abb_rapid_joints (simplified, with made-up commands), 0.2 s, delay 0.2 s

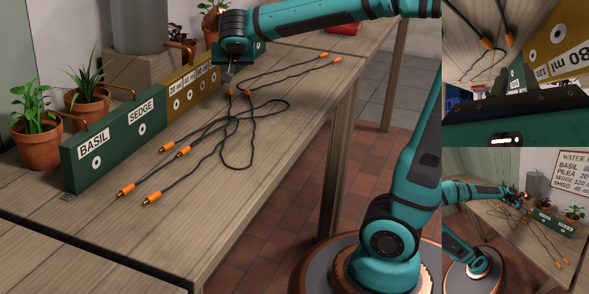R joints -2 -14 124 -49 56 85, 576 -122 87, 36 -61 -70, 87 50 0, 31. Camera -23 1138 627, 39 -78 -49, -89 -45 1
MoveAbsJ [-2.0,-13.7,123.6,-48.9,56.2,85.3], v10, fine, tool0;
g_MoveTo 30.5;

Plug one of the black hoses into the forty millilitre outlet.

MoveAbsJ [-1.8,-11.5,127.2,-51.4,53.9,91.5], v200, fine, tool0;
